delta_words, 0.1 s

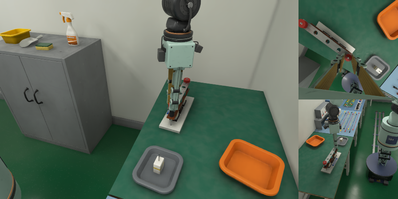R 89 409 593, 0 100 0, 10 0 -100, 30. Base. Camera 543, 0 56 83, 100 0 0

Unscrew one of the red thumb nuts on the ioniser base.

R right 1 away 1 ccw 20 close 29 B500500500
